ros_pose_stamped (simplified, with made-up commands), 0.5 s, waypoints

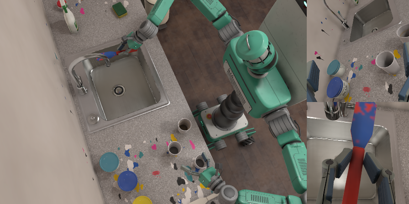R 615 -400 1131, 73 -8 -68, -12 -99 0, 21. L 497 278 1188, 30 -91 -28, -89 -17 -42, 116. Base. Camera 733 409 2503, -12 -32 -94, -93 36 0
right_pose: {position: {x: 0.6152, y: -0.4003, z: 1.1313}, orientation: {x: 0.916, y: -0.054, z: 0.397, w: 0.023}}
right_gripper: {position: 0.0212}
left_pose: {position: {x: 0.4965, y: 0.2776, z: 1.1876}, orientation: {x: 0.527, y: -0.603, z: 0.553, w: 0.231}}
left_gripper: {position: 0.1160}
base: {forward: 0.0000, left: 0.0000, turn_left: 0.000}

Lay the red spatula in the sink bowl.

right_pose: {position: {x: 0.6603, y: -0.4146, z: 0.9682}, orientation: {x: 0.860, y: -0.319, z: 0.374, w: 0.140}}
right_gripper: {position: 0.0003}
left_pose: {position: {x: 0.4970, y: 0.2778, z: 1.1873}, orientation: {x: 0.528, y: -0.603, z: 0.552, w: 0.231}}
base: {forward: 0.0001, left: 0.0000, turn_left: 0.000}
